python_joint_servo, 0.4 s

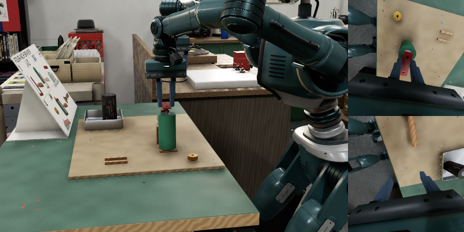R joints 121 44 -104 111 -66 90 -26, 402 -169 192, 0 0 -100, 100 0 0, 72. L joints 118 20 -111 93 -64 79 156, 453 55 146, 0 0 -100, 100 0 0, 23. Torso joints 356. Base. Camera 606 1238 427, -14 -96 -26, -99 15 -1
right.servo_j([2.115, 0.770, -1.809, 1.931, -1.156, 1.579, -0.454])
right.gripper.move(0.072)
left.servo_j([2.054, 0.348, -1.934, 1.629, -1.123, 1.382, 2.722])
left.gripper.move(0.023)
torso.move(0.356)
base.move(0.000, 0.000, 0.000)

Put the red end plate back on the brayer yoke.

left.servo_j([2.037, 0.347, -1.945, 1.640, -1.139, 1.361, 2.731])
left.gripper.move(0.012)
